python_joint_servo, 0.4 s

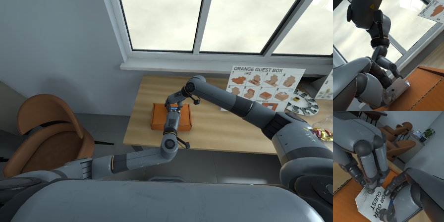R joints 47 44 -56 98 88 -60 -39, 529 -33 876, -4 1 -100, 1 100 1, 29, tips 17 23 124, 25 68 124, 6 70 124, -15 70 121. L joints 16 27 -74 104 -60 -71 89, 473 -34 893, 69 1 -72, -71 14 -69, 0, tips 17 -37 123, 24 -52 124, 6 -50 125, -14 -43 57. Torso joints 690. Base. Head 1 55. Camera 121 2 1434, 58 1 -81, 2 -100 0
right.servo_j([0.821, 0.768, -0.971, 1.709, 1.531, -1.053, -0.683])
right.gripper.move(0.029)
right.move_thumb(0.017, 0.023, 0.124)
right.move_index(0.025, 0.068, 0.124)
right.move_middle(0.006, 0.070, 0.124)
right.move_ring(-0.015, 0.070, 0.121)
left.servo_j([0.285, 0.463, -1.285, 1.809, -1.049, -1.232, 1.549])
left.gripper.move(0.000)
left.move_thumb(0.017, -0.037, 0.123)
left.move_index(0.024, -0.052, 0.124)
left.move_middle(0.006, -0.050, 0.125)
left.move_ring(-0.014, -0.043, 0.057)
torso.move(0.690)
base.move(0.000, 0.000, 0.000)
head.move(0.024, 0.954)

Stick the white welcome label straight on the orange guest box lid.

right.servo_j([0.817, 0.761, -0.983, 1.696, 1.519, -1.050, -0.687])
right.gripper.move(0.032)
right.move_thumb(0.017, 0.024, 0.123)
right.move_index(0.025, 0.073, 0.125)
right.move_middle(0.006, 0.072, 0.124)
left.servo_j([0.287, 0.463, -1.280, 1.816, -1.042, -1.232, 1.538])
left.gripper.move(0.002)
left.move_thumb(0.017, -0.035, 0.123)
left.move_index(0.024, -0.055, 0.124)
left.move_middle(0.006, -0.054, 0.125)
left.move_ring(-0.013, -0.043, 0.057)
